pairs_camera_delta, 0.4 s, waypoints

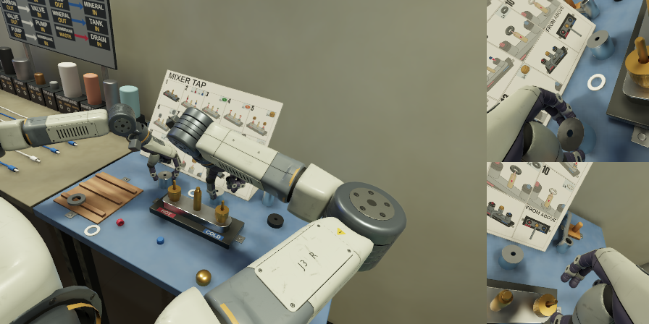R -51 71 697, -12 84 54, 74 -29 61, 42, tips 15 18 124, 24 76 126, 6 76 125, -10 40 65, -21 39 59. L -250 43 890, -12 84 53, -91 13 -40, 38, tips 15 -19 124, 24 -73 125, 6 -72 126, -10 -43 56, -22 -41 51. Base. Camera 576, 12 -84 -53

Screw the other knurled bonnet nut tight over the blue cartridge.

R: position x=-24 y=-25 z=-1 rotation rx=+1.9 ry=-15.1 rz=-9.7 grip=+1 thumb thumb_x=+0 thumb_y=+0 thumb_z=+0 index index_x=+0 index_y=+0 index_z=+0 middle middle_x=+0 middle_y=+1 middle_z=+0 ring ring_x=+0 ring_y=+0 ring_z=+1 little little_x=+0 little_y=+0 little_z=+1 | L: position x=+0 y=+0 z=+0 rotation rx=-0.8 ry=+0.0 rz=-0.3 grip=-14 thumb thumb_x=+1 thumb_y=-10 thumb_z=-1 index index_x=-2 index_y=+7 index_z=-1 middle middle_x=+0 middle_y=+3 middle_z=-1 ring ring_x=+0 ring_y=+0 ring_z=+0 little little_x=+0 little_y=+0 little_z=+0 | base forward=+0 left=+0 turn_left=+0.0
